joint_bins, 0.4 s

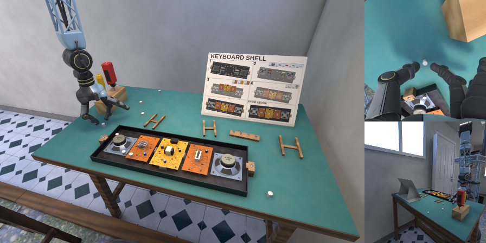R joints -29 76 3 108 45 -5 2, 495 271 43, 1 0 -100, 95 -30 1, 25, tips 0 -25 176, 30 124 157, 0 23 178, -30 125 157. Torso joints 910. Base. Camera 87 -413 523, 69 41 -60, 48 -88 -4

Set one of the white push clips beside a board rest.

129 135 129 122 127 127 128 33 128 130 128 128 128 128 128 125 127 128 128 128 128 128 128 128
